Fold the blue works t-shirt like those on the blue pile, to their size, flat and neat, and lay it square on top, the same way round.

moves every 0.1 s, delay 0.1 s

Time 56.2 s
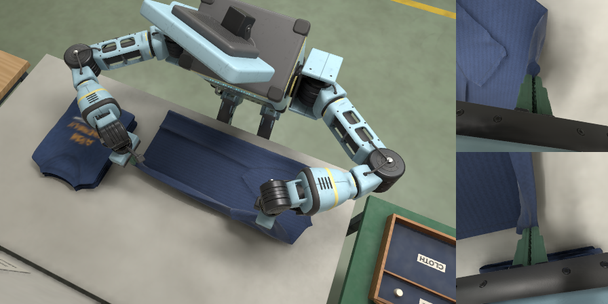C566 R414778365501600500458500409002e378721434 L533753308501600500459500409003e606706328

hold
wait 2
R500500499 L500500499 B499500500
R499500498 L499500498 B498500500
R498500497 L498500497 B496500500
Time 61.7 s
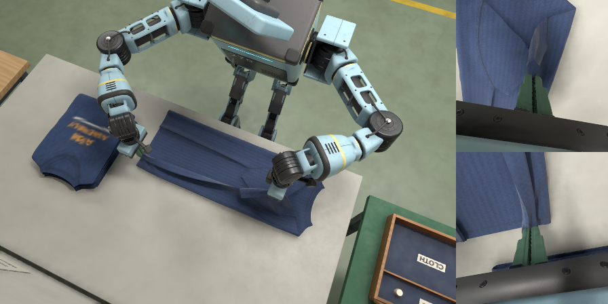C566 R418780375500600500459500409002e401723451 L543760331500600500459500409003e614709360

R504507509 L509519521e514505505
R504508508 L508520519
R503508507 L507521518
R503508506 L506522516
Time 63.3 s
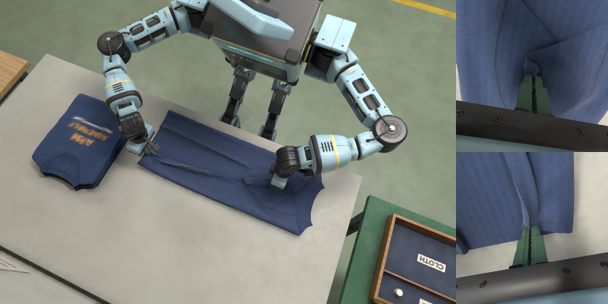C566 R421792382500600500459500409002e399727455 L550790348500600500459500409003e624721364

hold
hold
R500499500500501500512 L500499500500500500511
R500498500500501500524 L500498500500500500523
R500497500 L500497500
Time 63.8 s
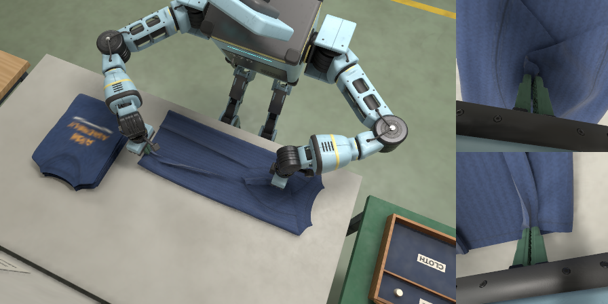C566 R421791382500600500458500409010e399727455 L550789348500600500459500409013e624720364

R500497500500500500521 L500497500500500500518
R500495500 L500496500
R500494500501500500508 L500494500501500500508
R500492500504499498500 L500492501505500498500
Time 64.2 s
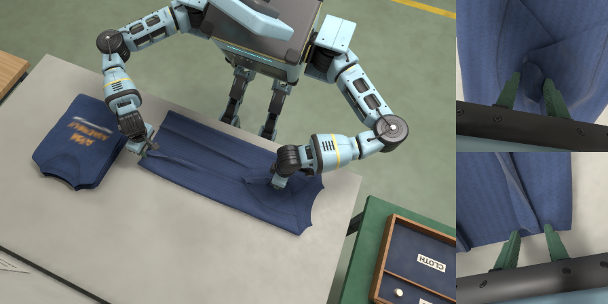C566 R421789382500600500458500409045e399726455 L550788348500600500459500409044e624720364

R500490500508499496500 L500490500509500496500
R499489498510500495500 L498489497510500495500
R499489497511500495500 L498489494510500495500
R499490497511500496500 L497490495511500496500
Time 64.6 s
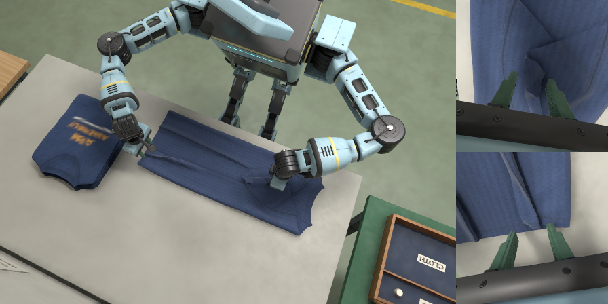C566 R421785382506599512459513410046e401725452 L550783348506599512459513410046e621719362

R499493498510500496500 L498492495510500496500
R499496499507500497500 L499496497506500497500
hold
hold
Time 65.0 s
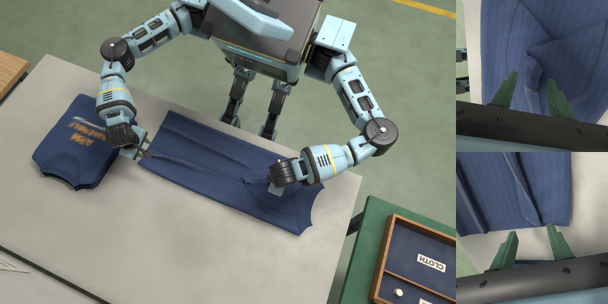C566 R421782381511596524460526412046e405724445 L549780346510597524460526412046e615718360

L500500500500500500500
L500500500
hold
hold
R503504500500500500503 L496505502500500500503
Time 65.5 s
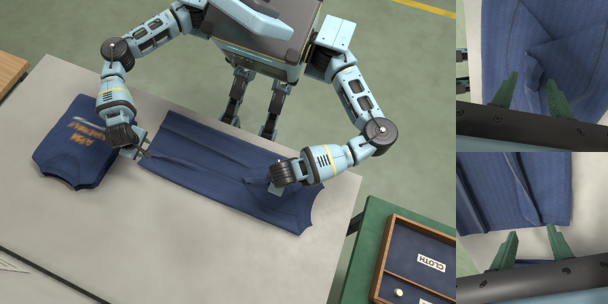C566 R421782381511596524460526412046e405724444 L549780346510597524460526412046e615718360

R506508501500500500506 L491509504500500500506
R507510501 L489511505
R507509501500500500504 L490511505500500500504
R505509501 L494511504
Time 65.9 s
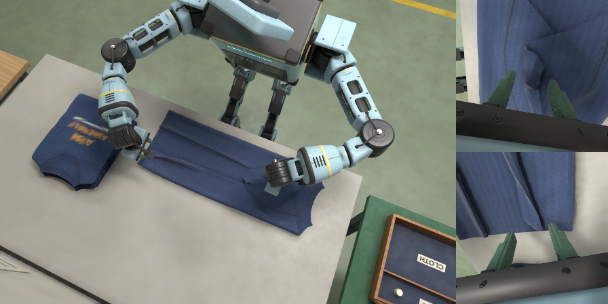C566 R423785381511596524460526412052e405726444 L546783348511597524460526412052e612720359

R502509501 L498510503
R501508501 L501507502
R501506502 L501505502
R502503504 L501503504
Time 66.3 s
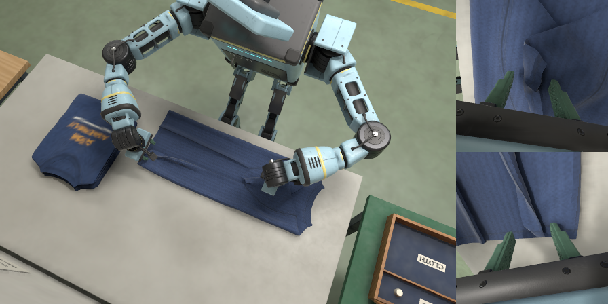C566 R424789382511596524460526412056e406728444 L545788349511597524460526412056e611722359

R502501506 L502501507e503497501
R503500507 L503500509
R503500508 L503500509
R504501509 L503501510
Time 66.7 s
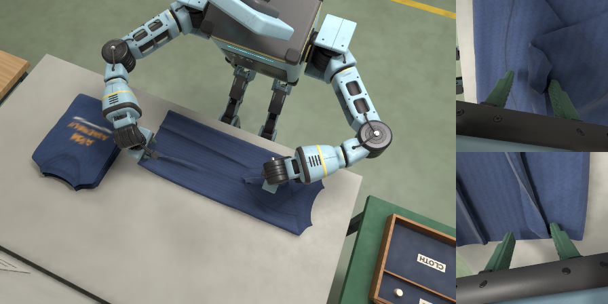C566 R425789384511597524460526412056e405728446 L546788352510597524460526412056e612721360

R504500508 L503500510
R503500509 L503499510
R503499509 L503500510
R504500509e496496505 L502500511
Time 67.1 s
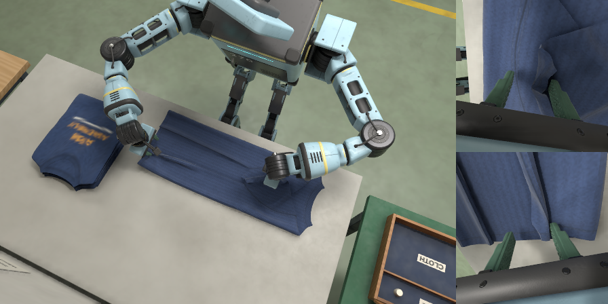C566 R427790387511597524460526412056e403728449 L547788356510597524460526412056e615721360

R504500508 L503500511
R504499508 L503500510
R504499508 L503500509
R502500505 L501500506
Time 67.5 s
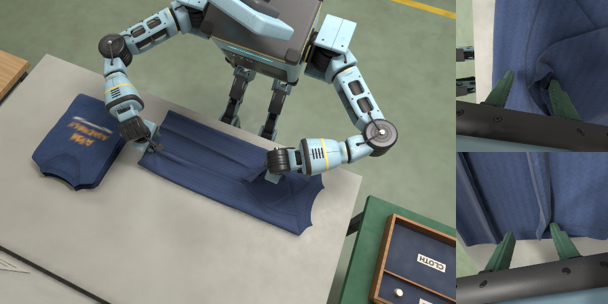C566 R428789391511597524460526412056e401727452 L548788360510597523460526412056e617721361

hold
L500500500
hold
hold
hold
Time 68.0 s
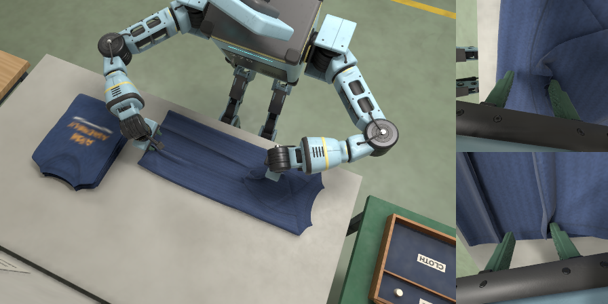C566 R429789392511596524460526412056e401727453 L549788362510597524460526412056e617722361

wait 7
R500500503 L502500503
R501500506 L504500507
R502500508 L505500509
R503500508 L505500509
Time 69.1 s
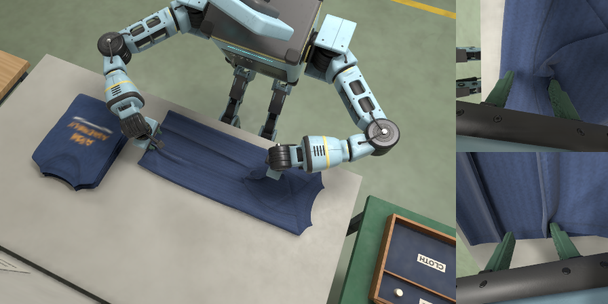C566 R429789394511596524460526412056e400727454 L550788364510597524460526412056e618722362

R503500508 L505500509
R503500507 L505500510
R503500507 L505500509
R503500507 L505500509
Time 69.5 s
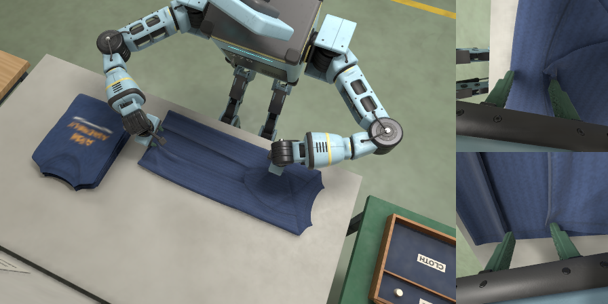C566 R431789397511597524460526412056e399727456 L552788368510597523460526412056e621722363

R503500507 L505501509
R502500506 L505500508e505497502
R502500505 L505500508e505496502
R503499505 L504499507
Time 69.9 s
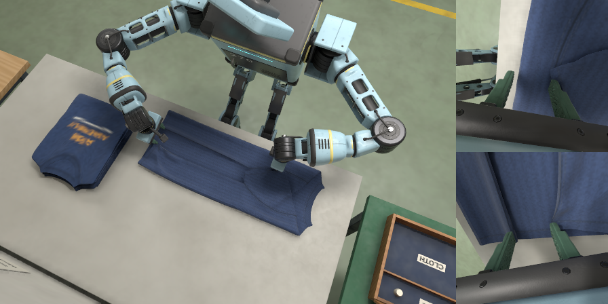C566 R432790400511597524460526412056e398728458 L554788371510597523460526412056e623722364

R502496505 L503496506
R502492505 L503492505
R501485504 L502486504
R501479502 L501481503
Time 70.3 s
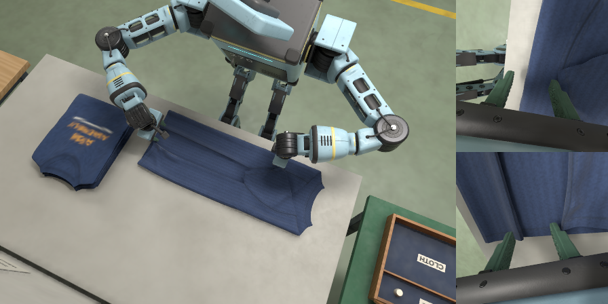C566 R433787402511597524460526412056e397727460 L555786374510597524460526412056e625720364

R501477501 L501478501
R500478500 L500478500
R500487500 L500486500
R500495500
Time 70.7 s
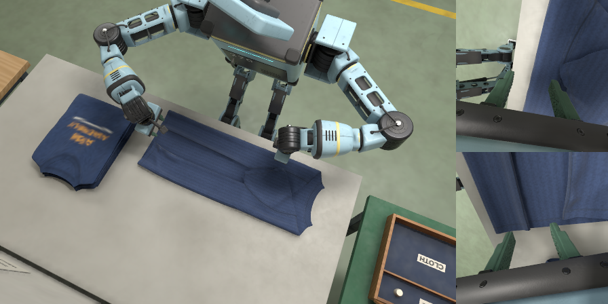C566 R433778402511597524460526412056e397724460 L555777374510597523460525412056e626717365

L500500500
R500500500
R502500500500501501497 L497500499500501500497
R512500498499507502500e501497497 L486500494499507501497
R523500496498513502500e503497493 L473500488498514503500
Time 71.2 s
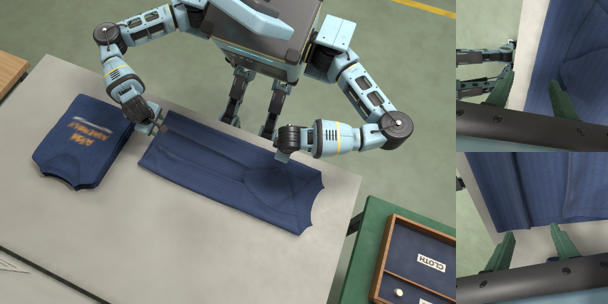C566 R433777402511597524459526412053e397723460 L555777374511597524460526412053e626717365

R528500496498516503500 L466500484498516504500
R529500496498517503496 L465500483498517503497
R529499496498517503500 L466500484497517503500
R530499496498517503500 L466500485497517504497e469497492
